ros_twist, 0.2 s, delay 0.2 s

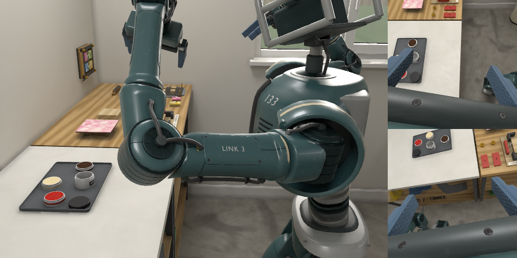R 182 -442 470, 72 19 -67, 20 -98 -6, 110. L 392 22 475, 16 -75 -64, -97 -1 -24, 110. Base. Camera 177 883 633, 13 -92 -36, -99 -15 1

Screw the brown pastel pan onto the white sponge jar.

right_twist: {linear: {x: 0.000, y: 0.000, z: 0.000}, angular: {x: 0.00, y: 0.00, z: 0.00}}
right_gripper: {position: 0.110}
left_twist: {linear: {x: 0.000, y: 0.000, z: 0.000}, angular: {x: 0.00, y: 0.00, z: 0.00}}
left_gripper: {position: 0.110}
cmd_vel: {linear: {x: 0.153, y: -0.144}, angular: {z: -0.57}}
